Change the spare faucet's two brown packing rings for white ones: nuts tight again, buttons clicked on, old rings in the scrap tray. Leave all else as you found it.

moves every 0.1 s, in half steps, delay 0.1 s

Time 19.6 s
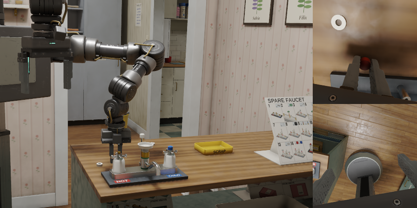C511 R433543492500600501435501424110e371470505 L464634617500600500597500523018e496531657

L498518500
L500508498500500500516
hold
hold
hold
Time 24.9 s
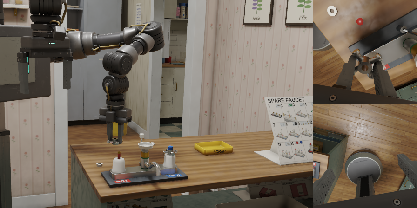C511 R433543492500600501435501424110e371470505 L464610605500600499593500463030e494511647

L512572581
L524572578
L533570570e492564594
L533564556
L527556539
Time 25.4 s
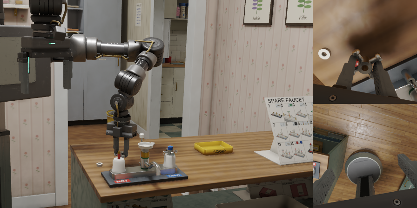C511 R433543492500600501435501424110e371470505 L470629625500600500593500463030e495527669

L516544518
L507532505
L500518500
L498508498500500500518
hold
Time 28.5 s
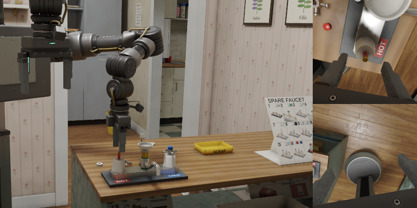C511 R433543492500600501435501424110e371470505 L470611590500600500540500409060e493515639

L502564500e500540488
L500556502
L500536502
L500518500
L498508500
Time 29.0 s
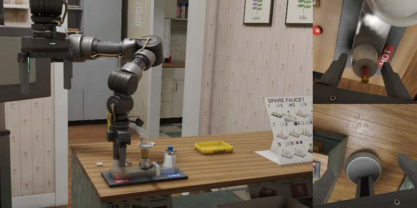C511 R433543492500600501435501424110e371470505 L470624590500600500541500409060e494524637

hold
hold
L500500500500502500477
hold
hold
hold
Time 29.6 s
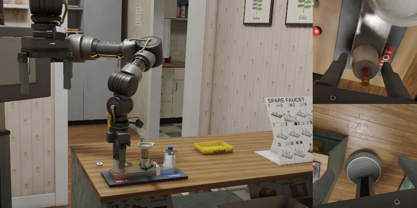C511 R433543492500600501435501424110e371470505 L470625590500600500540500408060e494525637

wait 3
L500500500500500500492
hold
hold
L500478500
L500452500
L498422500500496500500
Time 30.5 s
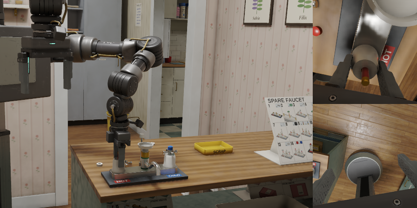C511 R433543492500600501435501424110e371470505 L470624590500600500540500408043e494524637

L498402502500494500500
L500406512500494500500
L499424526500494500500
L500464550500494500500e500468550
L504504576502494502500
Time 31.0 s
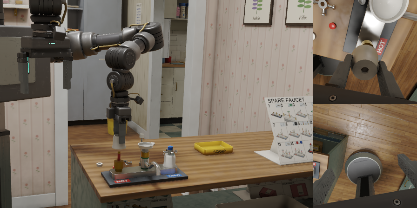C511 R433543491500600501435501424110e371470505 L470602593500600499544499410043e493510644

L514530593502494502500
L525542602500494500500
L535546602500494500500
L544544595500494500500
L557544585500494500500
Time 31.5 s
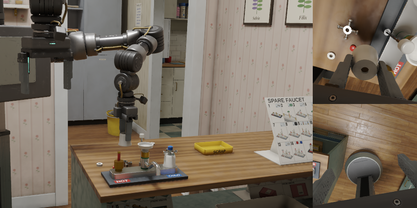C511 R433543492500600501435501424110e371470505 L474608616499600499548500412043e494515668

L562546575502494500500e483530585
L556550557502494498500e487524552
L545556539500494498500e492524529
L533562524500494498500
L522566515500494500500
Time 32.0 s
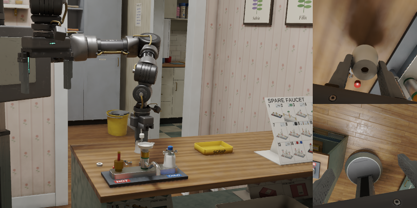C511 R433543492500600501435501424110e371470505 L489622634499600500553500415043e491523687

L511554507
L504536501
L500518500
L498508500500500498517
hold
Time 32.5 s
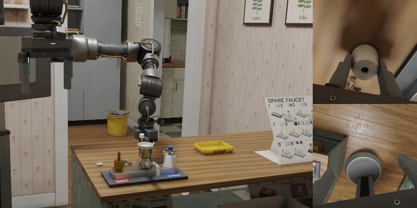C511 R433543492500600501435501424110e371470505 L492634636499600500555500417043e491529686

hold
hold
hold
hold
hold
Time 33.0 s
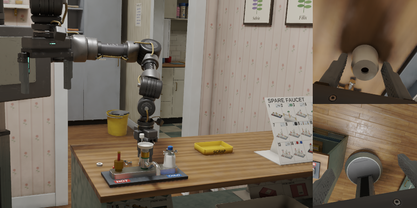C511 R433543492500600501435501424110e371470505 L492634636500600500555500417060e491529686

hold
L500478500
L498454498
L491430493500508500500
L478418485500516500486
L457430467500520500500
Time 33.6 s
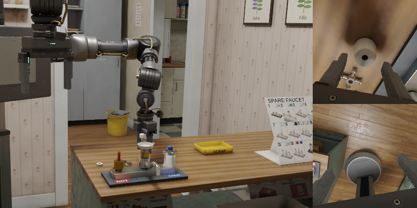C511 R433543492500600501435501424110e371470505 L491623635500600499552499415060e490526688

L441452445500520502500e515468446
L432466426502520502500e523472408
L435468414502518500500e523470392
L443468402500518500500e515472381
L457470397500520502500e507474380
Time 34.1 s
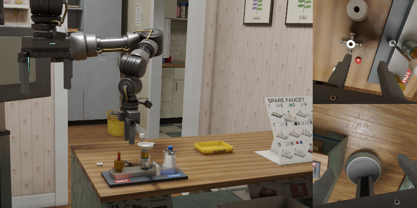C511 R433543492500600501435501424110e371470505 L475611618500600500537500407046e494517672

L470480393500520502500e499482379
L482492393498520500500e494490394
L493502416498518500500
L499506442500518500500
L500504472500512500500
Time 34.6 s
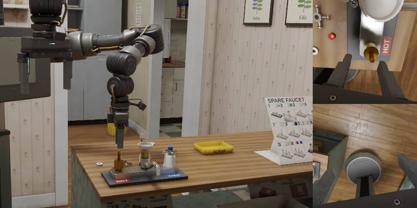C511 R433543491500600501435501424110e371470505 L470608593500600500520500402046e494513643

L501502492
hold
hold
hold
hold
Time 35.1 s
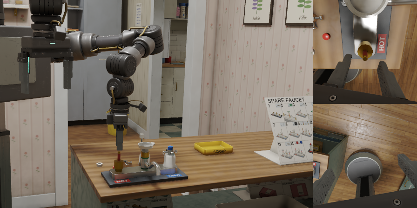C511 R433543492500600501435501424110e371470505 L470609590500600500516500401046e493514640

L500518500500504500500
L500538500500508500500
L500558500
L500564500
L500554500
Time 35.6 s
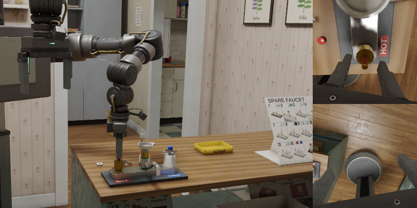C511 R433543492500600501435501424110e371470505 L470618590500600500512500401046e494519638

L500538500
L500518500
L498508500
L500502500
hold
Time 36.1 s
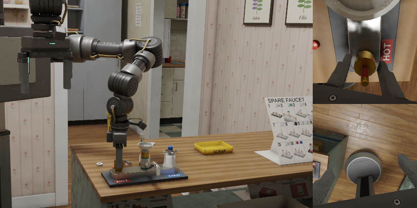C511 R433543492500600501435501424110e371470505 L470625590500600500512500401046e494526637

hold
L500498500500500500477
hold
L498500500
hold
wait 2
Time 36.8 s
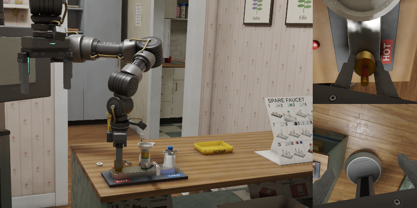C511 R433543492500600501435501424110e371470505 L470625590500600500512500401032e494526637

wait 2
L500500500500456500500
L500500500500412500500e502506502
L500500500500392500500
L500500500500394500500
L500500500500392500500
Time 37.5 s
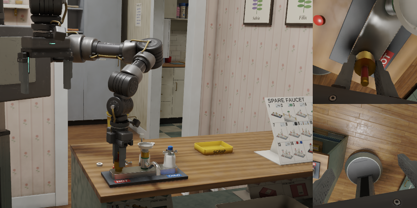C511 R433543492500600501435501424110e371470505 L470625590500600500566500425032e494527638

L500500500500392500500e500510502
L500500500498392500500
L500500500498392500500
L500500500500392500500
L500500500500392500500e500506502
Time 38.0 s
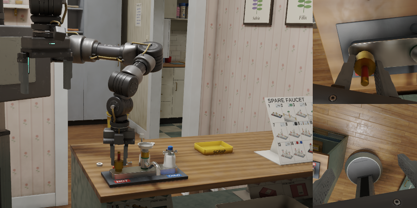C511 R433543491500600501435501424110e371470505 L470625590500600500599500515032e494530639

L500500500498392500500
L500500500500392500500e499492496
L500500500500392500500e499490494
L500500500500392500500
L500500500500392500500e500508502
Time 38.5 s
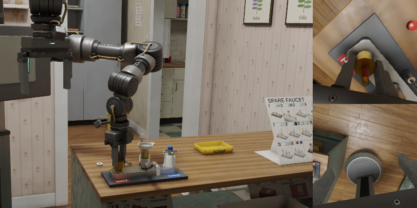C511 R433543492500600501435501424110e371469505 L470625590500600500543500590032e494530639

L500500500500392500500
L500500500500392500500e499490496
Re500504502 L500500500500390500500e499486496
L500500500500392500500
L500500502500392500500
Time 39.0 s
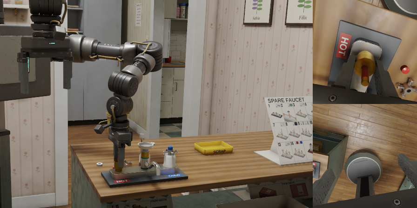C511 R433543492500600501435501424110e371469505 L470625590500600501448499585032e494530638

L500500502500392500500e501506504
L500500502500392500500e500494498
L500500502500394500500e499490496
L500500502500392500500
L500500500500390500500e500506502
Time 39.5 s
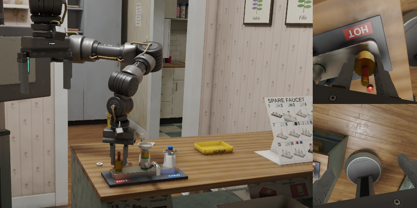C511 R433543491500600501435501424110e371470505 L470625590500600501400500504032e494530639

L500500500500400500500
L500500502500432500500
L500500502500470500514
L500502502500490500500
hold
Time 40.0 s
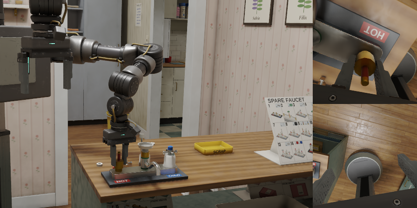C511 R433543491500600501435501424110e371470505 L470625590499600500416500446032e494532640

L500500500
hold
hold
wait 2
L500500500500544500500
L498500500500588500500e499486492
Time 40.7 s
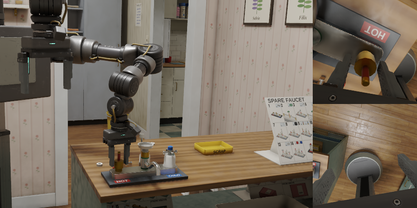C511 R433543492500600501435501424110e371470505 L470625590499600500416500445046e494532640

L498498500500608500500
L500498500500608498500
L500500500500610500500
L500500500500610500500e499486492
L500500500500610500500
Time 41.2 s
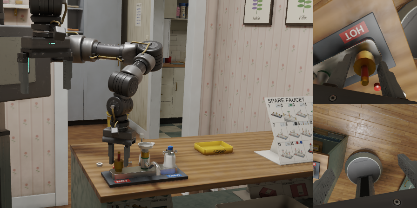C511 R433543492500600501435501424110e371470505 L470625590500600501409499542046e494529639

L500500500500608500500
L500498500500608500500
L500500500500610500500e499486494
L500500500500610500500
L500500500500610500500
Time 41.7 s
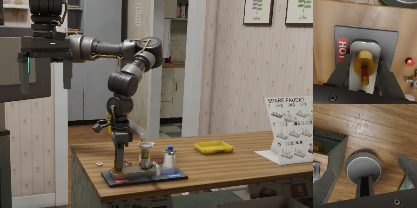C511 R433543492500600501435501424110e371470505 L470625590500600500486500599046e494526637

L500500500500608500500e499488496
L498500500500608500500
L498500500500610498500
L500498500498610500500e497482494
L500498500500610500500
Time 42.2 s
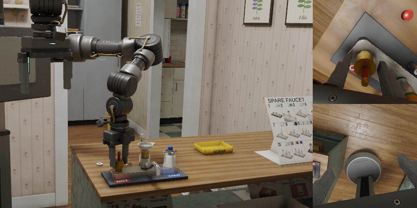C511 R433543492500600501435501424110e371470505 L470625590501600500576500565046e493523635

L500498500500610500500
L500500500500610500500
L500500500500608500500e500498500
L500500500500610500500e500508502
L500500500500610500500
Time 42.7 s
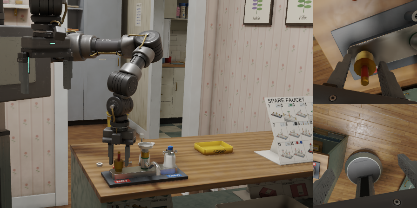C511 R433543492500600501435501424110e371470505 L470625590500600500596500472046e493520634

L500500500500608500500
L500500500500608500500
L498500500500610500500e500508502
L500500500500604500500
L500500502500566500500
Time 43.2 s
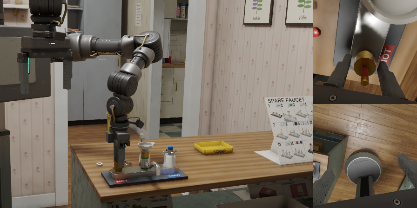C511 R433543491500600501435501424110e371470505 L470625590500600500528500404046e493520635

L500498500500528500477
L498500500500508500500
L500500500500502500500
hold
L500500500500500500500
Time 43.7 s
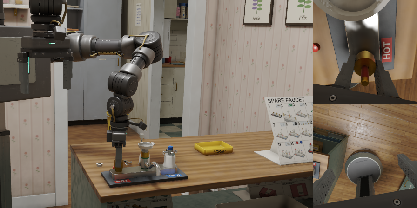C511 R433543492500600501435501424110e371470505 L470625590500600500506500400033e493521635

hold
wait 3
L500500500500456500500
L500500500500412500500
L500498500500392500500
L500498500500392500500e503508508
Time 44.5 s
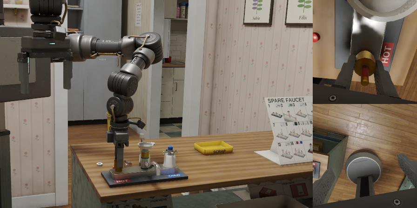C511 R433543492500600501435501424110e371470505 L470625590500600500536500407032e493522635

L500498502500390500500
L500498502500392500500
L500498502500390500500
L500498502500392500500e503508506
L500498500500390500500
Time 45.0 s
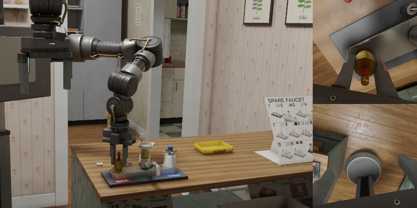C511 R433543491500600501435501424110e371470505 L470625590500600500598500479032e494525637

L500498500500390500500
L500498502500392500500e502506504
L500498502500392500500
L500498502498390500500
L500498500500390500500
